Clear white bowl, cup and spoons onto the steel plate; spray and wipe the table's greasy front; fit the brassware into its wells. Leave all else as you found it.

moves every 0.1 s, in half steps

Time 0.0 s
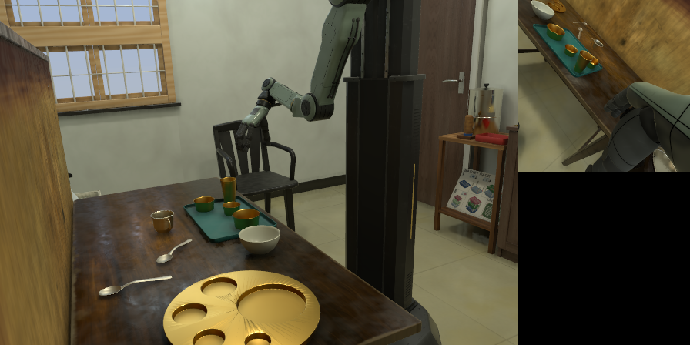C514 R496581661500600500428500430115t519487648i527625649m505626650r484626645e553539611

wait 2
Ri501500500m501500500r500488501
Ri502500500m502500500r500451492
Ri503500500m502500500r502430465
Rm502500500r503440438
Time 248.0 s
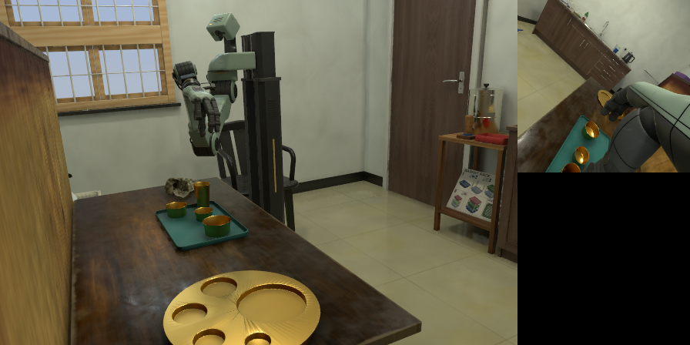C514 R455550584503596473546475415092t520500649i530612650m508612650r486548580e441578662

R417500556489520518500
R417510556490522520500
R419512555490522520500
R417512556491522522500
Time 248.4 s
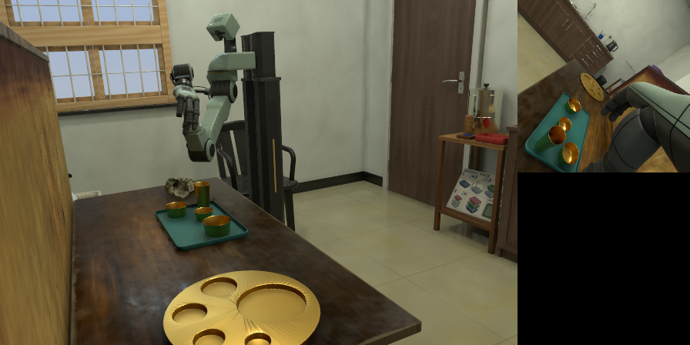C514 R436550596485593465535472411092t520500649i530612650m508612650r486548580e436586668

R417512556493522520500
R415512557494524522500
R414512555495524521500
R416512554495524521500
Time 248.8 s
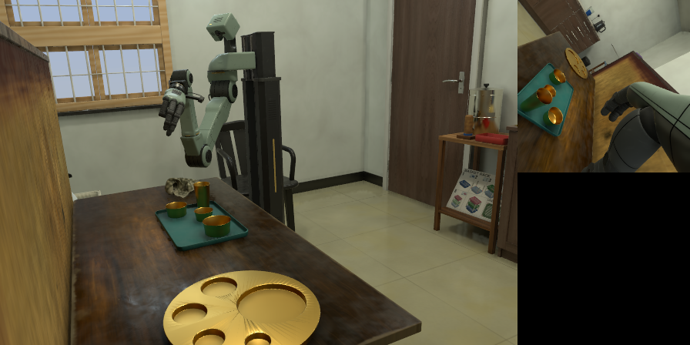C514 R416552608466587464523470407092t520500649i530612650m508612650r486548580e431593675

R414512555497524522500
R416512554499524523500
R417512553498524521500
R415514553498524521500
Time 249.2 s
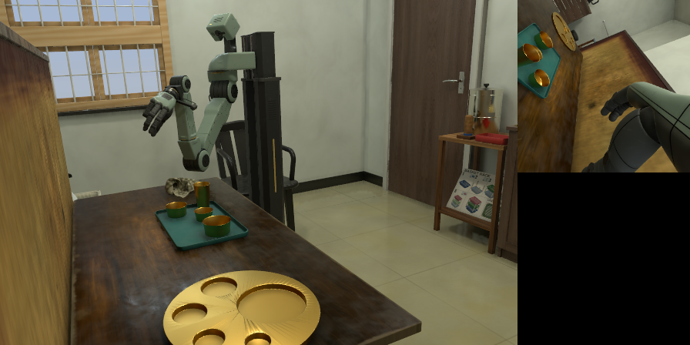C514 R397554620447579469511470405092t520500649i530612650m508612650r486548580e427599683

R413514554501524522500
R415512553503526520500
R416512551503526520500
R415512553504526519500
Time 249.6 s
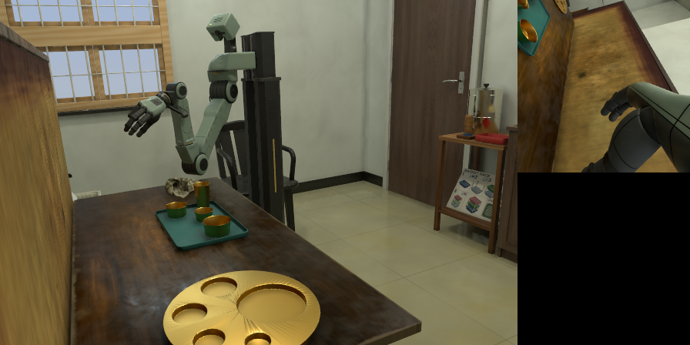C514 R377556632431570481498471404092t520500649i530612650m508612650r486548580e423605691

R413512551505524521500
R413512551505524521500
R413512551506526518500
R413512551507526517500
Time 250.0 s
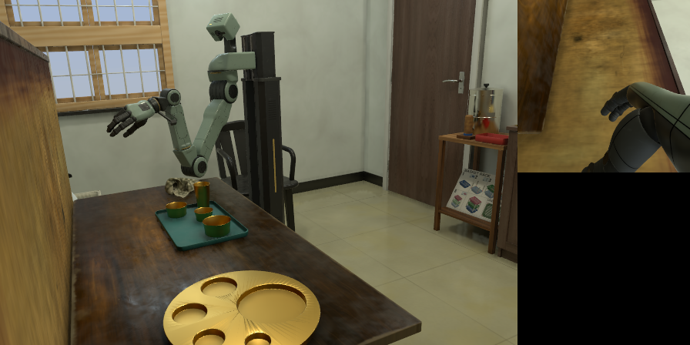C514 R357558645420560497483473405092t520500649i530612650m508612650r486548580e421609699

R413514551510524517500
R412512549510524517500
R412512549510524517500
R412514549512524516500
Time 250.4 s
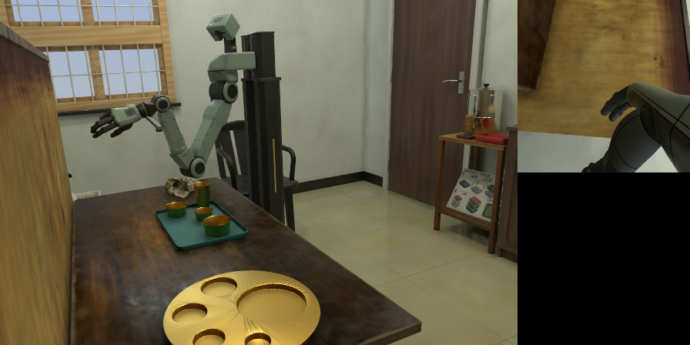C514 R338560657415550516469477408092t520500649i530612650m508612650r486548580e418612705

R411512551513524515500
R411512551512524513500
R412512549514524512500
R412512549517522513500
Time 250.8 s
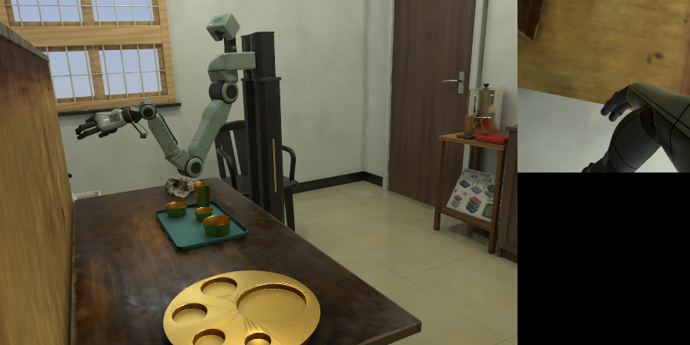C514 R318562669416540537454483413092t520500649i530612650m508612650r486548580e413612709

R411512551515522511500
R409514552515522511500
R411514551517522510500
R412514549517522510500
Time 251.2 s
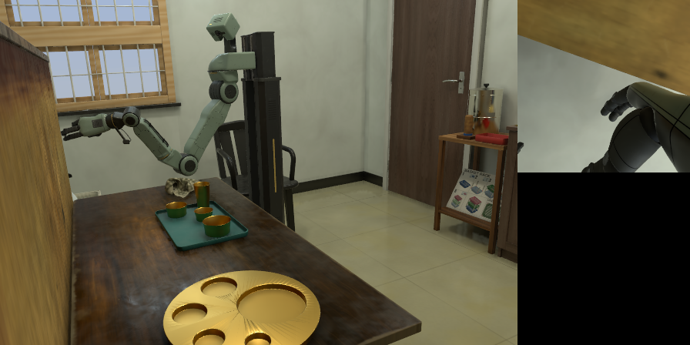C514 R298564681422528555440489421092t520500649i530612650m508612650r486548580e407609711

R409514549518520507500
R408512550518520507500
R411516551518520507500
R414530548518518504500
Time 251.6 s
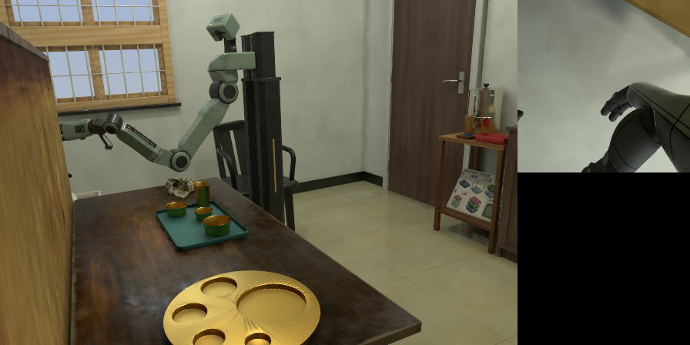C514 R279566693431516571428495431092t520500649i530612650m508612650r486548580e398603712

R420546544515516504500
R438572533512512503500
R459592522510508503500
R480604510
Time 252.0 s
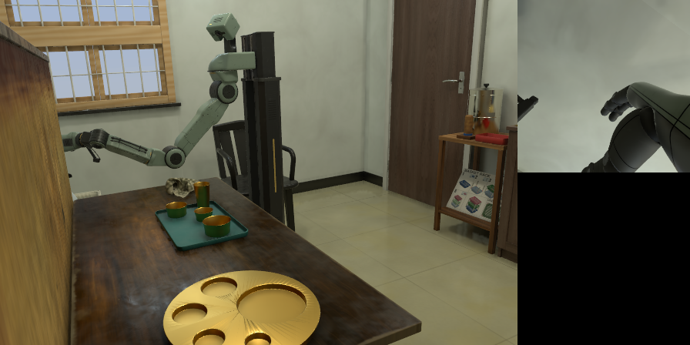C514 R265580701440508579420499440092t520500649i530612650m508612650r486548580e394601714

R492608503
R498610501502498499500
R500604500
R500596497
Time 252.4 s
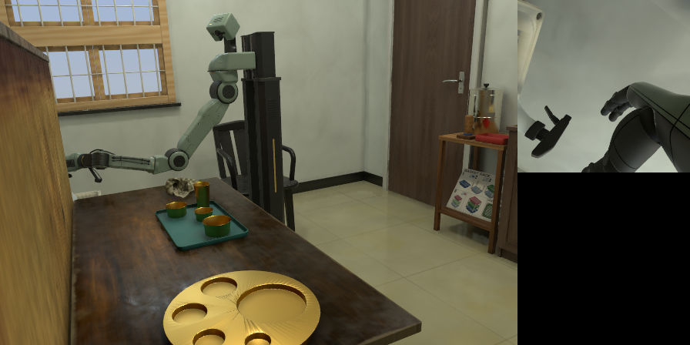C514 R264604702440507580420500440092t520500649i530612650m508612650r486548580e397605717

R502580499
R500560500
R502538499
R500518497
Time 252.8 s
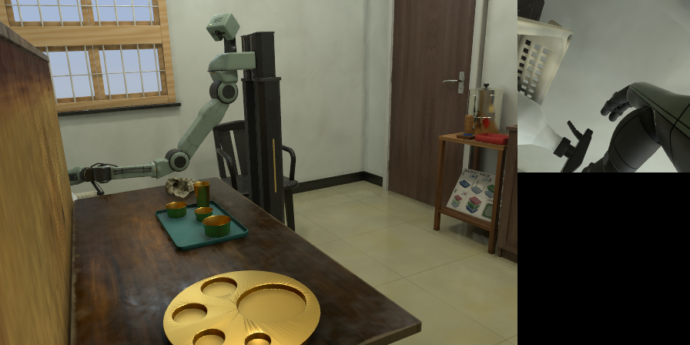C514 R264617702439507579420500439092t520500649i530612650m508612650r486548580e398605717

hold
hold
hold
R494508509
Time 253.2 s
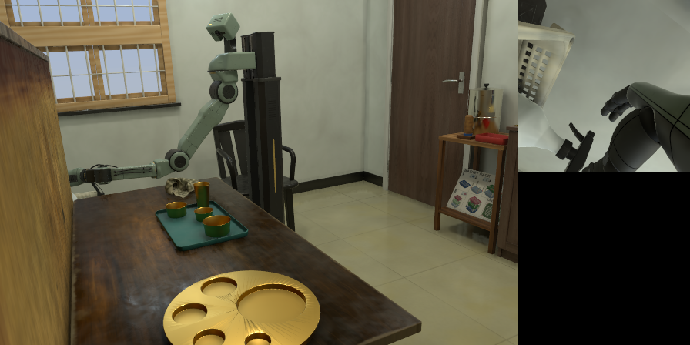C514 R264618701439507579421500439092t520500649i530612650m508612650r486548580e397605717

R487520519
R480530530
R475534533
R472528533
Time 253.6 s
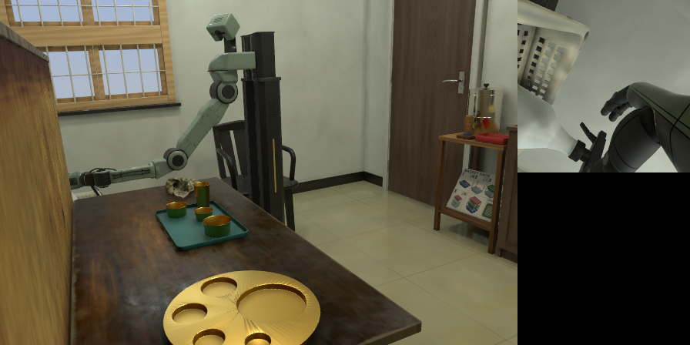C514 R260624707439507579421500439092t520500649i530612650m508612650r486548580e394604719

R475518533
R476510532
R476502532
R478500528
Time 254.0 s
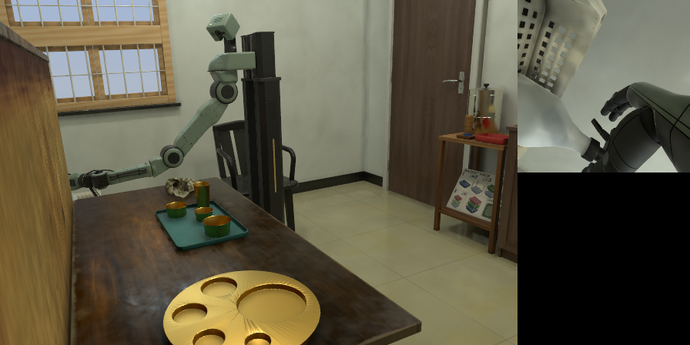C514 R254626715439507579421500439092t520500649i530612650m508612650r486548580e390601721

R483502525
R489502515
hold
hold
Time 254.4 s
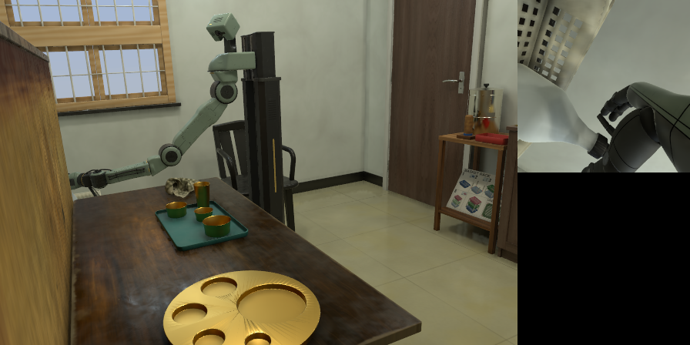C514 R252627718439507579421500439092t520500649i530612650m508612650r486548580e388599723

R502500499500502500500
hold
hold
R500500500
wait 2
R500500497
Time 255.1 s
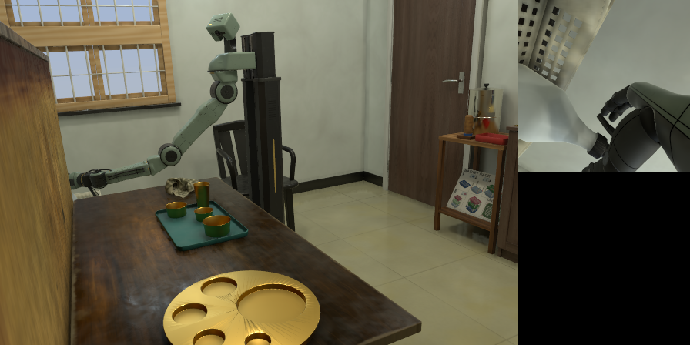C514 R252627718440507580420500440092t520500649i530612650m508612650r486548580e388599722

hold
R500500497
hold
hold
Rt500504500i500497500m500496500
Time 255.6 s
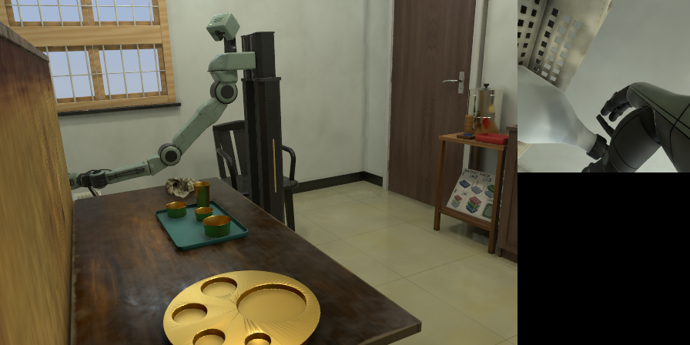C514 R252627717440507580420500440092t520500649i530612650m508612650r486548580e388599722

Rt500507500i500494500m500493500
Rt500510500i500491500m500490500
Rt500511500i500489500m500489500
Rt500511500i500489500m500489500
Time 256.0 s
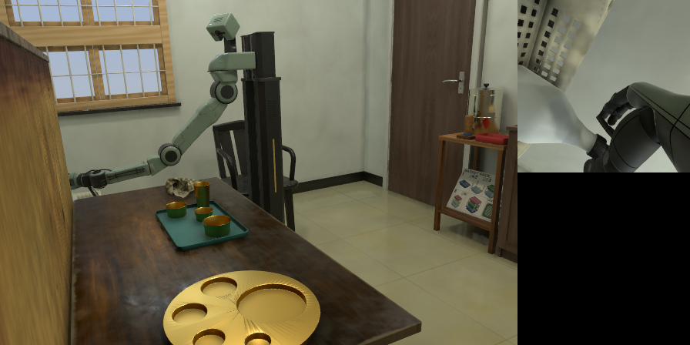C514 R252627717440507580420500440069t520512649i530600650m508600650r486548580e388599722

Rt500510500i500489500m500489500
R501500502t500498500i500489500m500489500
R500500500i500501500m500489500
Rt499500500i500499500m500497501
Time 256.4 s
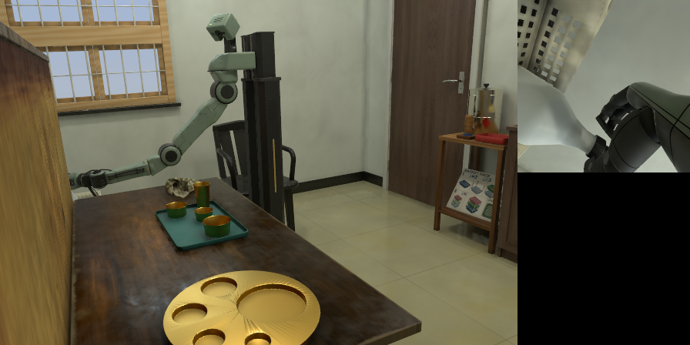C514 R252627717440507580420500440061t520511649i530595650m508587650r486548580e388599722

Rt500507500m500502500r500500499
Rt500510499i500496499r500500496
Rm500501499
Ri500494500m500497499r500500496
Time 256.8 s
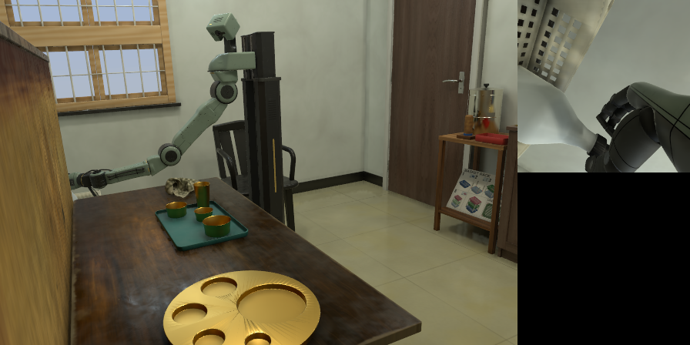C514 R252627718440507580420500440059t519515648i531596650m508590650r487548576e388599722

Ri500494500m500496499r500500497
Rr500500497
Rt501507500r500501497
R500492500
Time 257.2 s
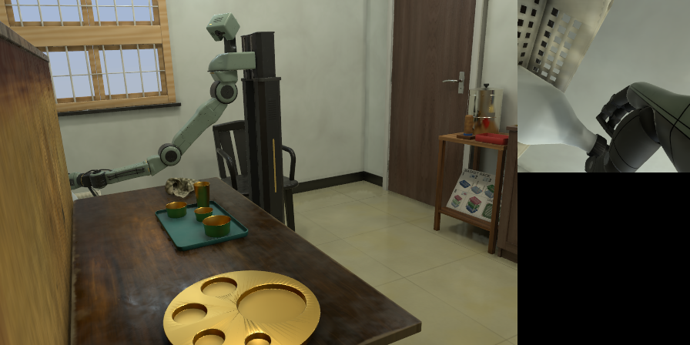C514 R252627718440507580420500440058t520514648i531595650m508588649r486549572e388599722

R500480500r500501497
R500468500
R500458500
R500442500t497506500r500501499
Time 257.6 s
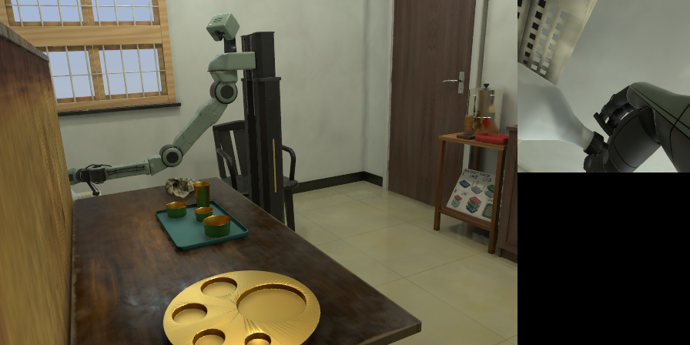C514 R252620718440507580420500440057t522515649i531594650m509588649r486550570e389600723

R502424499
R513416491500498500500
R531418475500496500500
R550432456502494499500
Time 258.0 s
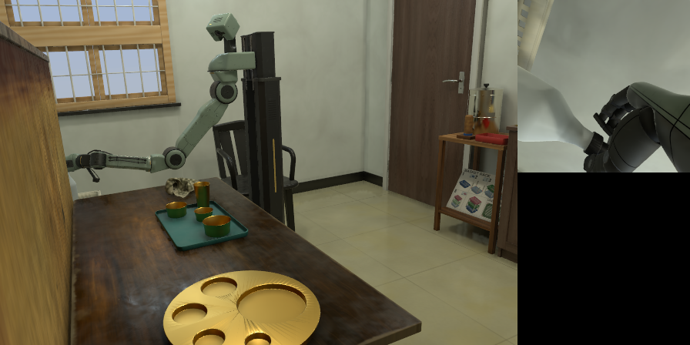C514 R256602714438508578422500438057t522515649i531594650m509588649r486550569e393603723

R566452442502492499500t496507499
R576470434503492500500
R578476433503492500500
R579476435502492499500
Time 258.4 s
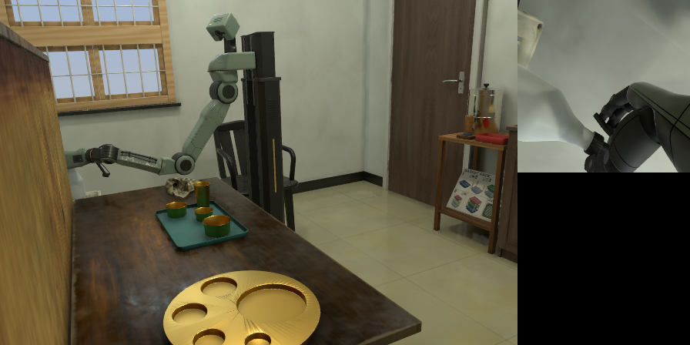C514 R273596699432507573427502432056t521515649i531593650m509588649r486550569e403610720

R580474436502492499500
R581474438503492498500
R582476440503492498500
R585476443502492499500
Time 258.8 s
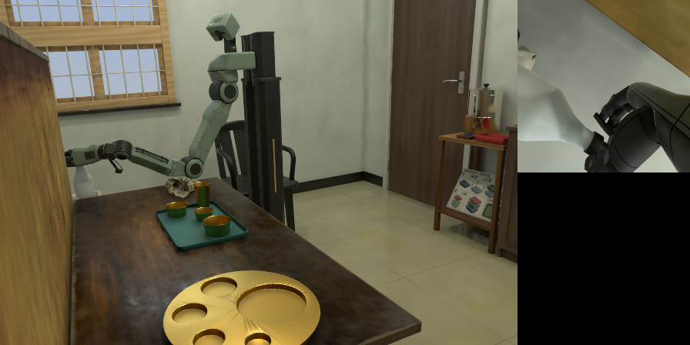C514 R291590685427508568432504426056t521515649i531594650m509588649r486550569e413615717

R586474445502492499500
R587474449503492500500
R589474449503492500500
R591472451502492499500
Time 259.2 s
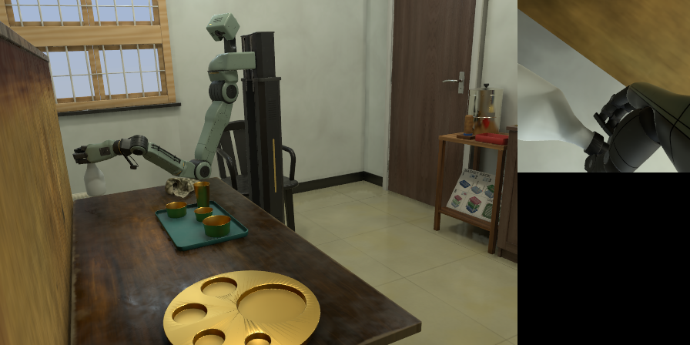C514 R310585673422507562439505421056t521515649i531594650m509588649r486550569e423619715

R591472455503490498500
R590472461503490498500
R592472463502492499500
R594472463502490499500
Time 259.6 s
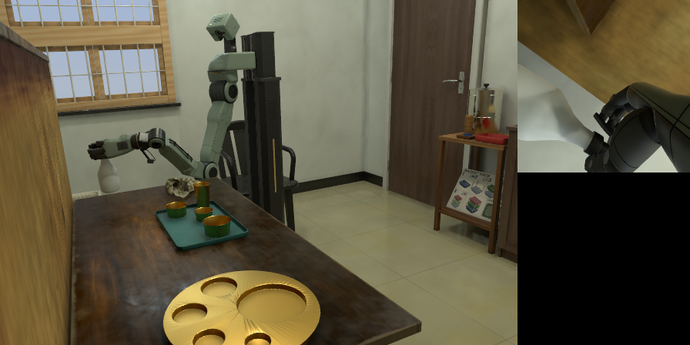C514 R331579664416508554446506416056t521515649i531594650m509588649r486550569e431621714

R596470465503490498500
R595470467503490498500
R596470469502490499500
R595468475503490500500
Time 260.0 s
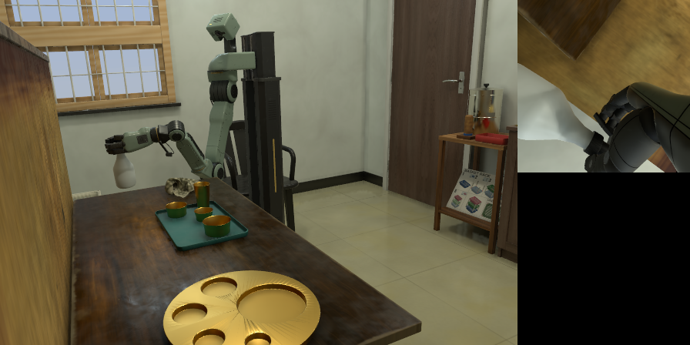C514 R352572656412508546455508411056t521515649i531594650m509588649r486550569e439622712

R595466477504490499500
R597466476503488498500
R598466478502488499500t497506500i500495500m500497500
R597464481502488499500
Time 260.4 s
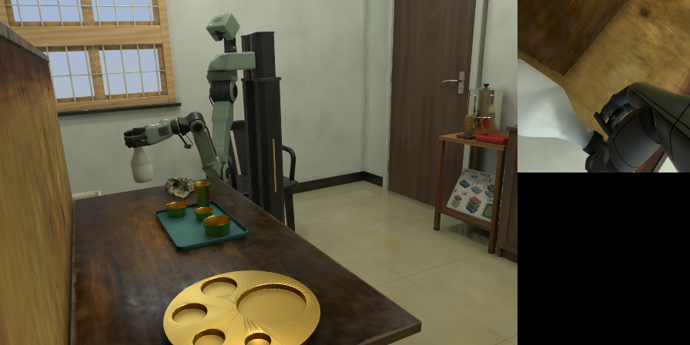C514 R374565651407507536464511407056t520516649i531593650m509588650r486550569e447622709

R597464483504488499500
R597464486504488499500
R597462486504486499500
R597460486502486499500
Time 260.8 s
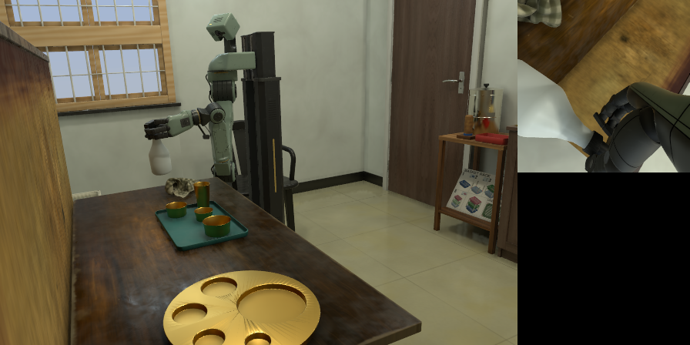C514 R395557647403507525476513404056t520515649i531593650m509587650r486550569e456620703

R599460489502486499500
R597458491504486499500t499508499i499495499
R597458493504484499500
R597456493504484499500
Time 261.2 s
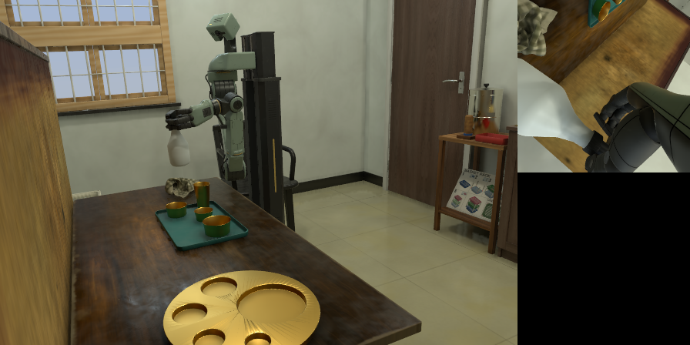C514 R417548645401507512489516402055t520516649i531593650m509587650r486550569e468615697

R596454496504484499500
R596456499504484499500
R596454502504484502500
R592458504504484502500
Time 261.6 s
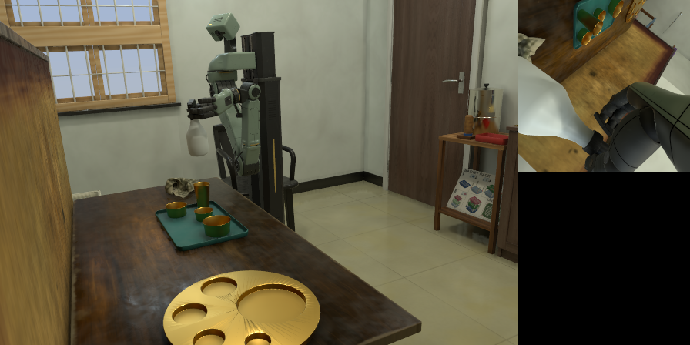C514 R438538645400506498503518402055t520516649i530593650m509588650r486550569e483609692

R591464505503484500500
R578486505503488500500
R560522503503490500500
R537558503503494500500
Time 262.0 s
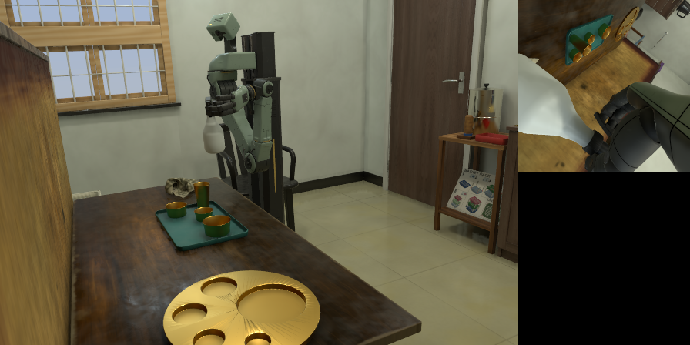C514 R453540645401506488513520403055t520516649i530593650m509588650r486550569e494607696

R517584503
R504592502
R500586500
R500570500
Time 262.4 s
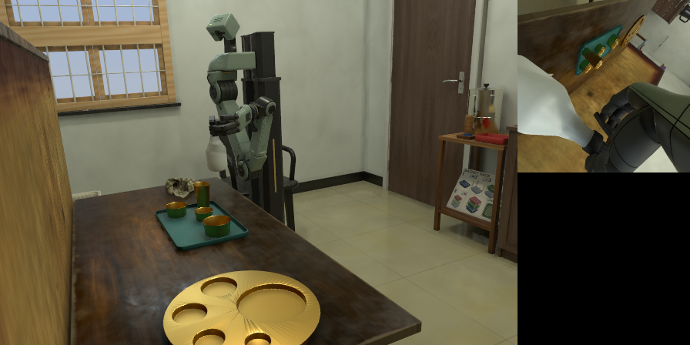C514 R454559645401506488512520403055t521516649i530593650m509588650r486550569e485619712

R500548500
R501526502502498499500
hold
R500500500
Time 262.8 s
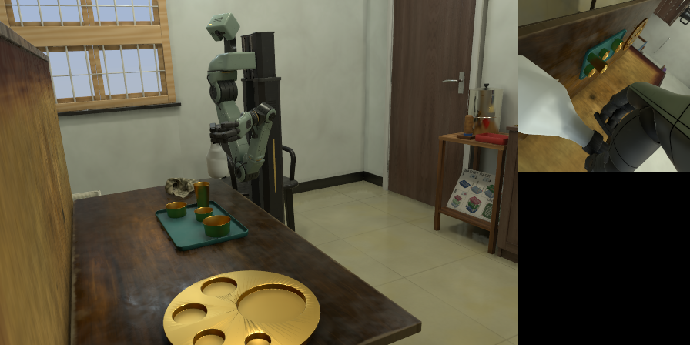C514 R454564645401506488513520403055t521516649i530593650m509588650r486550569e481623718

hold
hold
Rt497507500m499497499
hold
